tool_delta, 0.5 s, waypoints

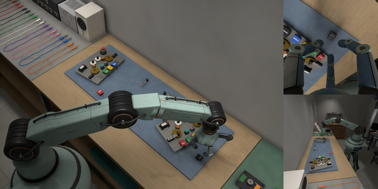R 284 1133 638, 0 100 0, -67 0 -74, 39, tips 0 -28 147, 24 14 147, -24 13 147. Base. Camera 2085, 1 77 64, 100 -2 0

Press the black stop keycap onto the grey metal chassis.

R500500514500500500507t500496500i503502500m496502500 B499500500
